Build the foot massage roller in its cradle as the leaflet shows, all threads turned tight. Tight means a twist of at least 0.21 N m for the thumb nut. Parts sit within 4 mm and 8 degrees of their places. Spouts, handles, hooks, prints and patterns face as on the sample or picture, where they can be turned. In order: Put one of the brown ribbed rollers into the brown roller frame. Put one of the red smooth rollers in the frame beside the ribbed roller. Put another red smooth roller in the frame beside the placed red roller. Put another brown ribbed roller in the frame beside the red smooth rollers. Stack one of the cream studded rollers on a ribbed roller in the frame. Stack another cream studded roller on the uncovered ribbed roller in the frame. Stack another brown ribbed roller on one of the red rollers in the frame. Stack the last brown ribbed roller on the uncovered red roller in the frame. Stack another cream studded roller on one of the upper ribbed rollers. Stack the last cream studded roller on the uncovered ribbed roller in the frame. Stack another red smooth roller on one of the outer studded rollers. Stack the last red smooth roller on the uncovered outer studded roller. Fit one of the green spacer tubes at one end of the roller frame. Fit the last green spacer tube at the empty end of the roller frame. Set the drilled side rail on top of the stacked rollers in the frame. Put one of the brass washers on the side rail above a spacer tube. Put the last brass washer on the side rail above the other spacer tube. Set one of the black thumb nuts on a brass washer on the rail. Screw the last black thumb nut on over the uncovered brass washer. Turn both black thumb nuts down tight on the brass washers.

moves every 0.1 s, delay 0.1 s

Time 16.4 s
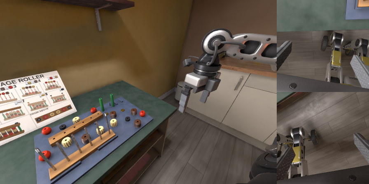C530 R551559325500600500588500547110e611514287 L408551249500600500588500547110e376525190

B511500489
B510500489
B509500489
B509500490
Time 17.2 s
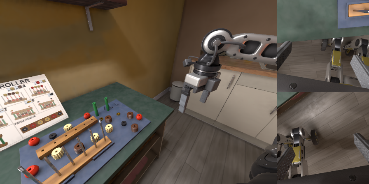C530 R551559325500600500588500547110e611514286 L408551249500600500588500547110e376525190

B506500494
B505501495
B503500496
B502500497
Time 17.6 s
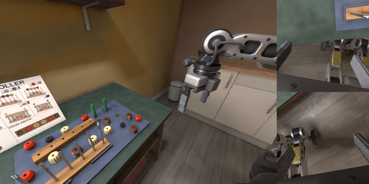C530 R551559325500600500588500547110e611514286 L408551249500600500588500547110e376525191

hold
B501500499
hold
B501500499
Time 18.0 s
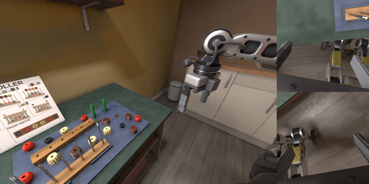C530 R551559325500600500588500547110e611514286 L408551249500600500588500547110e376525191

B502500499
B502500498
B502500497
B503500497
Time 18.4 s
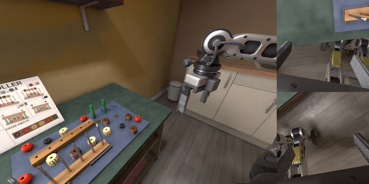C530 R551559325500600500588500547110e611514286 L408551249500600500588500547110e376525191

B503500497
B504500496
B504500496
B504500495
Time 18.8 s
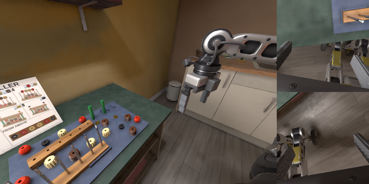C530 R551559325500600500588500547110e611514286 L408551249500600500588500547110e376525191

B505500495
B505500495
B505500495
B505500494
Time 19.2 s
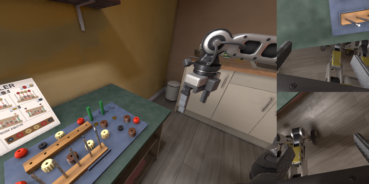C530 R551559325500600500588500547110e611514286 L408551249500600500588500547110e376525191

B505500494
B505500494
B506500494
B506500495
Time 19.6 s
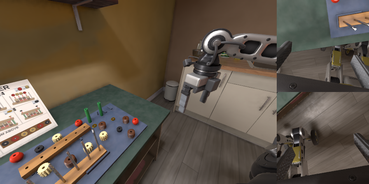C530 R551559325500600500588500547110e611514286 L408551249500600500588500547110e376525190

B505500495
B505500495
B505500495
B504500495
